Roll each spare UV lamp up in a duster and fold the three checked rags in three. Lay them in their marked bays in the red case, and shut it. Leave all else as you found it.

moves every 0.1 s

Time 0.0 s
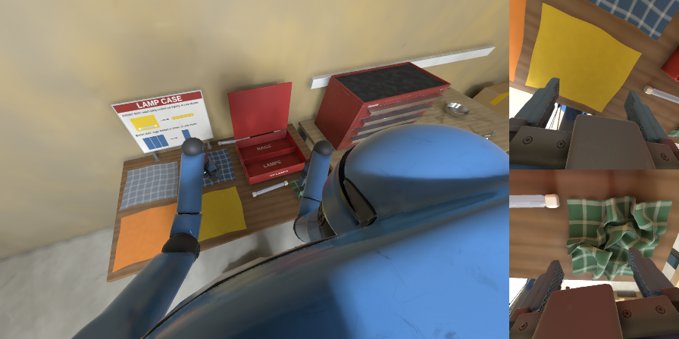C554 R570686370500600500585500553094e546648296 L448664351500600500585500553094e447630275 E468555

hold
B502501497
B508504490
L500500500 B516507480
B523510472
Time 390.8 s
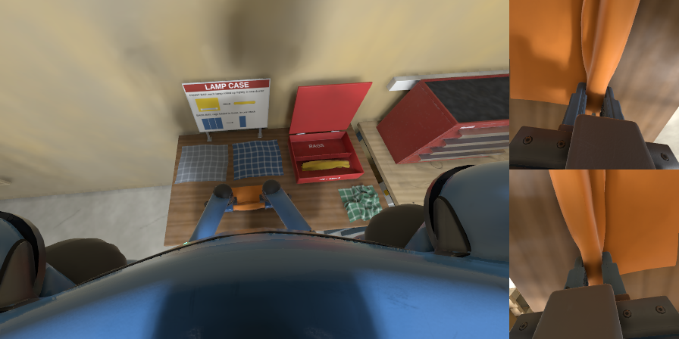C562 R517722315500600495490505599024e555649249 L468722310500600495510495401024e443649238 E494563

R500499499481500498500 L501500499481500498500
R500500499482500497500 L501499499481500498500
R500500499482501497500 L500499499482500499500
R500500499482500498500 L500500499482500499500
R500500499483500498500 L500500498482500498500
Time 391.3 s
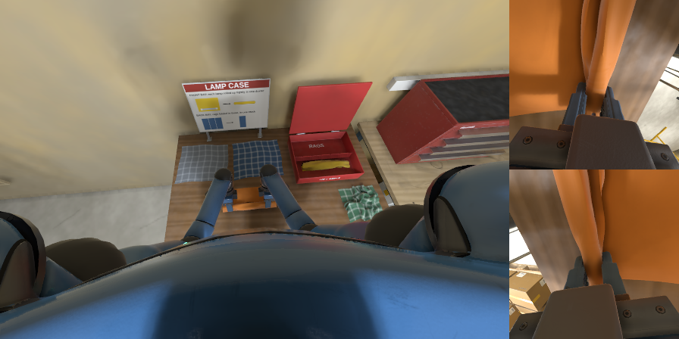C562 R517722315504592461491539591024e547648267 L468722310503592461509461409024e448648257 E494563

R500500498483500498500 L500499498483500498500
R500499499484500498500 L500499499484500499500
R500499499485500498500 L501499499485500499500
R500499499486500498500 L500499499486500499500
R500499500487500498500 L500499500487500499500
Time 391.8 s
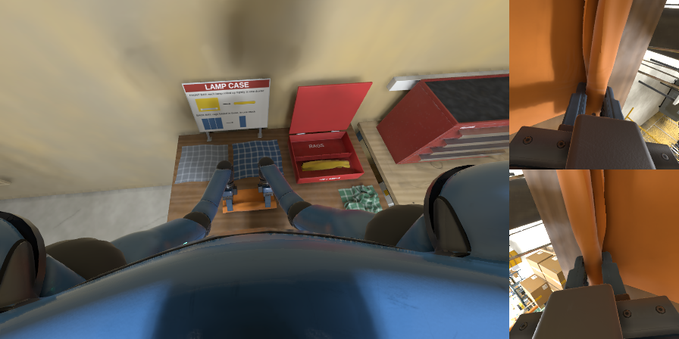C562 R517722314507576435493566575024e540643285 L468722309506576435508435425024e451643276 E494563

R500499500492500499500 L500499500492500499500
hold
hold
hold
hold
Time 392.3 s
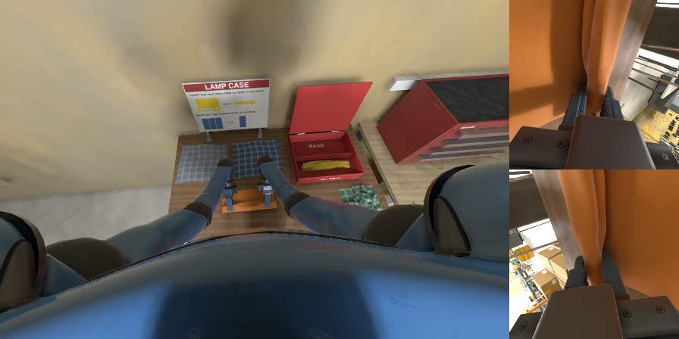C562 R517722314507571430493571570024e538640291 L468721309507571430507429430024e452640282 E494563

hold
hold
hold
hold
hold
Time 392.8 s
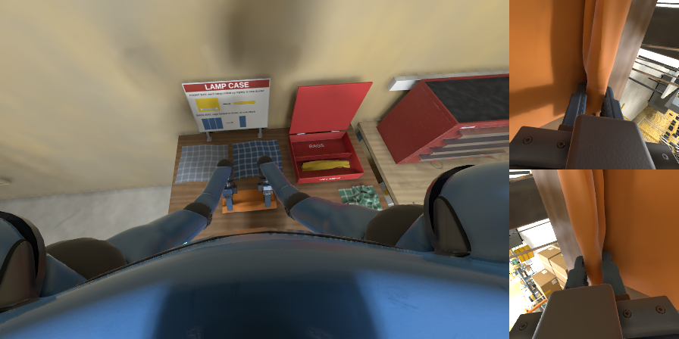C562 R517722314507571430493571570024e538640290 L468722309507571430507429430024e452640281 E494563

L500499499500500500510
L500499499500500500505
L500500500
hold
hold
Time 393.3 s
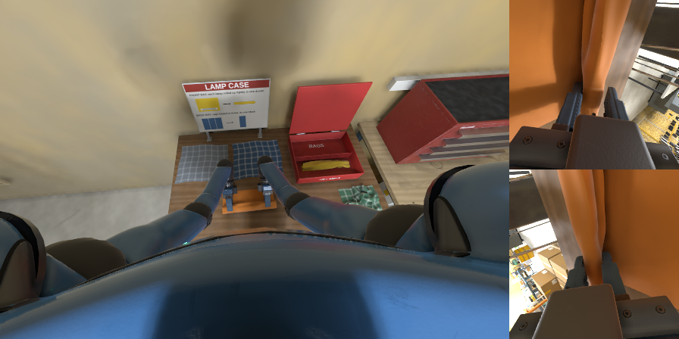C562 R517722314507571430493571570024e538640290 L468722309507571430507429430029e452640282 E494563

hold
hold
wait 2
L500495504500500500515
L500491508501500500527
L499491508508500501500
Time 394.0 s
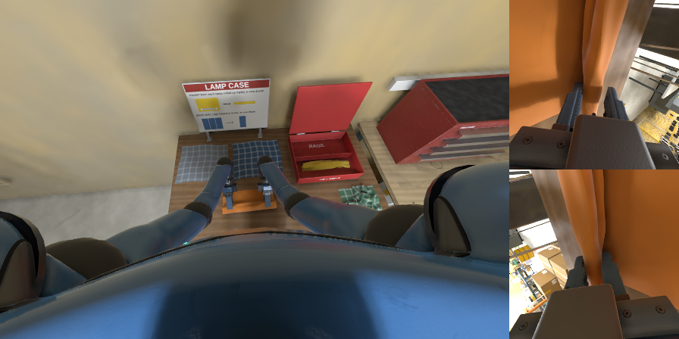C562 R517722314507571430493571570024e538640290 L468719311506572431507431428040e452640282 E494563

L499492505515500502529
L500494501518500502500
L500497498518500501500
L500498497518500501500
L500499498518500502500
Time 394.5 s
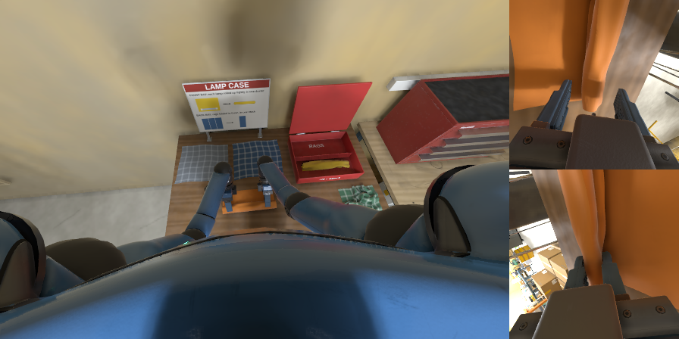C562 R517722314507571430493571570024e538640291 L467717312504592460509460409062e449647261 E494563

L500500498518500502500
L501500498518500502500
L501499497518500502500
L500499497519500502500
L500500497519500501500
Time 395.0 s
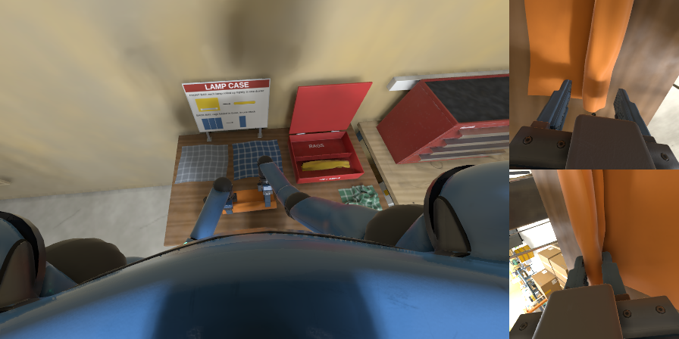C562 R517722314507571430493571570024e538640291 L468716310500600494510495401062e444649240 E494563

L500500498518500501500
L500501498518500502500
L500501498518500502500
L500501498518500502500
L501500498519500501500
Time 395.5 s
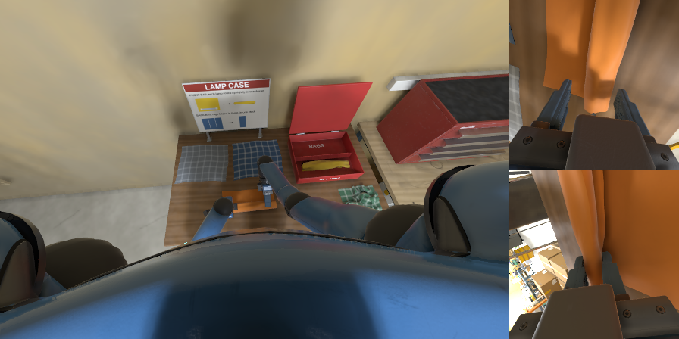C562 R517722314507571430493571570024e538640290 L468717309496596529510529405062e435646224 E494563

L501500497519500501500
L500501497518500502500
L499505500518500502500
L499507502518500502492
L499507504519500502500
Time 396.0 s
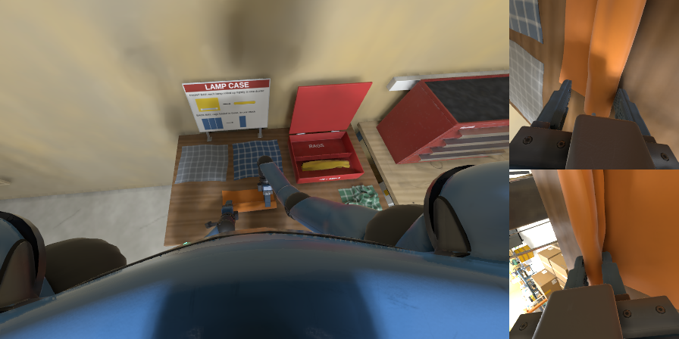C562 R517722314507571430493571570024e538640291 L468719309493579560508561421062e423643218 E494563

L500507505517500501500
L500506505511500500500
L500505505
L500503505501500500492
L500503505500500500500
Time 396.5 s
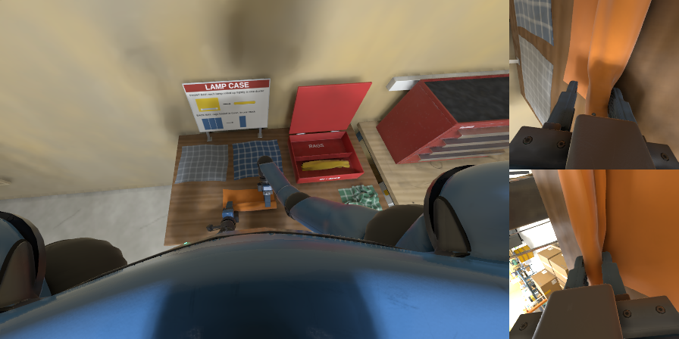C562 R517722314507571430493571571024e538640291 L468721312493571570507571430046e421643221 E494563

L500501503500499500492
hold
L499500500500500500500
hold
L500499499
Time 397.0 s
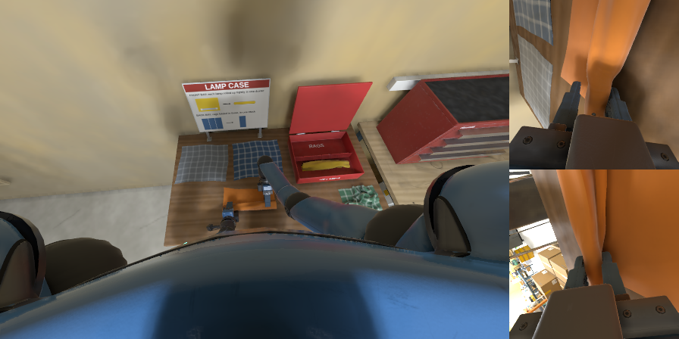C562 R517722314507571430493571570024e538640291 L468722312493571570507571430038e421643221 E494563

hold
hold
L500500500500500500492
hold
hold
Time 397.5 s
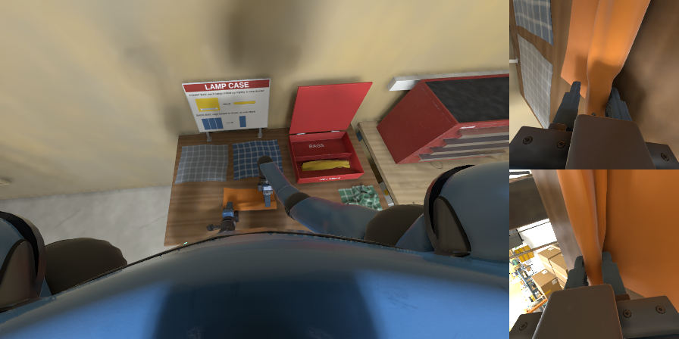C562 R517722314507571430493571570024e538640290 L468722311493571570508571430037e421643220 E494563

L500499500
L500499500500500500492
hold
L500500500500500500492
hold
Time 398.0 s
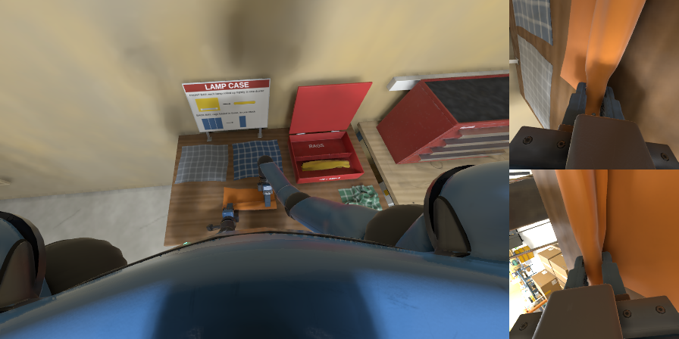C562 R517722314507571430493571570024e538640291 L468722311493571570507570429024e421643220 E494563

hold
hold
R500500499500500500510
R500500499500500500505
hold
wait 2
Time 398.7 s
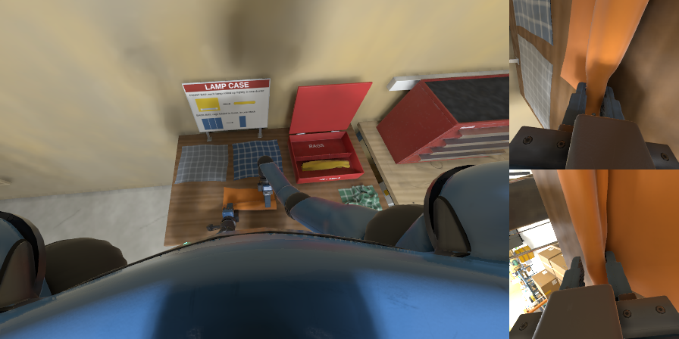C562 R517722314507571430493571570029e538641290 L468722312493571570507570429024e421643221 E494563

hold
hold
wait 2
R500495504500500500515
R500491509502500500527
R499490509508500501500
